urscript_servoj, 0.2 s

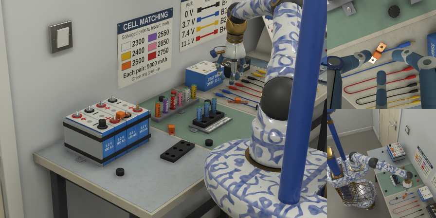R joints 66 56 38 67 -34 63 22, 482 -434 105, 6 -5 -100, 65 -76 7, 39, tips 0 -27 147, 24 14 146, -24 14 147. Torso joints 580. Base. Camera -502 1179 853, 57 -70 -43, -77 -63 2
servoj([1.1451, 0.9791, 0.6597, 1.1750, -0.6015, 1.0949, 0.3848])
rq_move(185)
set_thumb([0.000, -0.027, 0.147])
set_index([0.024, 0.014, 0.146])
set_middle([-0.024, 0.014, 0.147])
set_torso([0.580])
set_base([0.000, 0.000, 0.0000])

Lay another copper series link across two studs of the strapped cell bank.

servoj([1.1237, 1.0954, 0.6342, 0.9946, -0.6044, 1.1930, 0.3393])
set_base([0.000, 0.000, 0.0002])
